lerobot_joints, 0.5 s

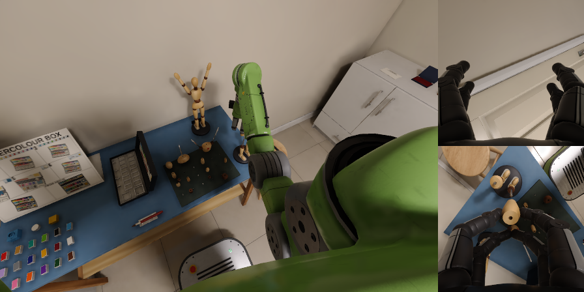R joints 14 1 68 45 116 152 -39, 534 -308 985, 0 0 -100, -78 62 0, 21, tips 18 -18 146, 18 19 146, -18 7 143, -18 -6 142. L joints 31 105 61 13 26 -155 53, 338 524 1739, 28 85 -45, -38 -34 -86, 125, tips 18 70 147, 18 -70 146, -18 -70 147, -18 70 147. Torso joints 752. Base. Head -23 56. Camera 99 -27 1586, 52 -22 -83, -39 -92 0
{"right_j1.pos": 13.8, "right_j2.pos": 1.0, "right_j3.pos": 68.5, "right_j4.pos": 45.0, "right_j5.pos": 116.3, "right_j6.pos": 152.1, "right_j7.pos": -38.8, "right_grip.pos": 16, "right_thumb_x.pos": 18.5, "right_thumb_y.pos": -18.0, "right_thumb_z.pos": 146.4, "right_index_x.pos": 18.4, "right_index_y.pos": 18.7, "right_index_z.pos": 146.0, "right_middle_x.pos": -18.4, "right_middle_y.pos": 6.7, "right_middle_z.pos": 142.6, "right_ring_x.pos": -18.4, "right_ring_y.pos": -6.0, "right_ring_z.pos": 142.3, "left_j1.pos": 31.5, "left_j2.pos": 104.5, "left_j3.pos": 60.9, "left_j4.pos": 12.6, "left_j5.pos": 26.5, "left_j6.pos": -155.1, "left_j7.pos": 52.9, "left_grip.pos": 99, "left_thumb_x.pos": 18.3, "left_thumb_y.pos": 70.3, "left_thumb_z.pos": 146.8, "left_index_x.pos": 18.4, "left_index_y.pos": -70.3, "left_index_z.pos": 146.4, "left_middle_x.pos": -18.4, "left_middle_y.pos": -70.2, "left_middle_z.pos": 146.9, "left_ring_x.pos": -18.4, "left_ring_y.pos": 70.1, "left_ring_z.pos": 146.9, "t1.pos": 751.5, "forward.pos": 0.0, "left.pos": 0.0, "turn_left.pos": 0.0, "pan.pos": -22.7, "tilt.pos": 55.8}

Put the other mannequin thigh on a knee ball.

{"right_j1.pos": 14.4, "right_j2.pos": -1.2, "right_j3.pos": 68.9, "right_j4.pos": 46.6, "right_j5.pos": 115.9, "right_j6.pos": 151.1, "right_j7.pos": -39.1, "right_grip.pos": 5, "right_thumb_x.pos": 18.4, "right_thumb_y.pos": -5.8, "right_thumb_z.pos": 142.2, "right_index_x.pos": 18.4, "right_index_y.pos": 3.2, "right_index_z.pos": 140.2, "right_middle_x.pos": -18.4, "right_middle_y.pos": 2.5, "right_middle_z.pos": 141.1, "right_ring_x.pos": -18.4, "right_ring_y.pos": -1.3, "right_ring_z.pos": 140.3, "left_j1.pos": 31.5, "left_j2.pos": 104.5, "left_j3.pos": 60.9, "left_j4.pos": 12.6, "left_j5.pos": 26.5, "left_j6.pos": -155.2, "left_j7.pos": 52.9, "left_grip.pos": 99, "left_thumb_x.pos": 18.3, "left_thumb_y.pos": 70.2, "left_thumb_z.pos": 146.8, "left_index_x.pos": 18.4, "left_index_y.pos": -70.3, "left_index_z.pos": 146.4, "left_middle_x.pos": -18.4, "left_middle_y.pos": -70.1, "left_middle_z.pos": 147.0, "left_ring_x.pos": -18.4, "left_ring_y.pos": 70.1, "left_ring_z.pos": 147.0, "t1.pos": 751.5, "forward.pos": 0.0, "left.pos": 0.0, "turn_left.pos": 0.0, "pan.pos": -22.8, "tilt.pos": 55.8}
